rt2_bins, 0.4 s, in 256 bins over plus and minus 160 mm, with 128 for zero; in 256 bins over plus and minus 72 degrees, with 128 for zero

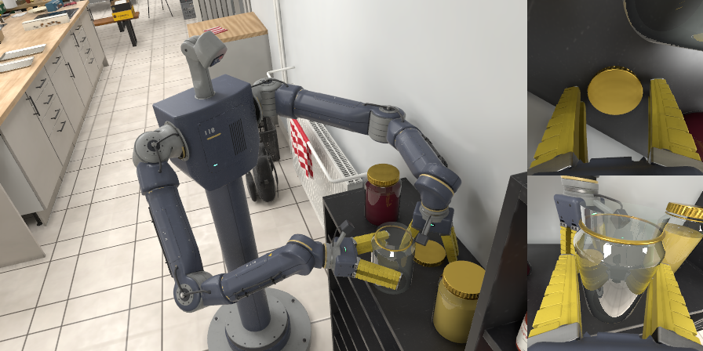R 740 45 1098, 64 75 -17, 76 -65 0, 110. L 754 179 1029, 0 0 -100, -92 -40 0, 101. Camera 1161 -582 1910, -68 45 -58, 62 77 -13

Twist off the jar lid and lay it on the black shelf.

0 118 118 130 128 128 128 0 128 129 142 128 128 128 21
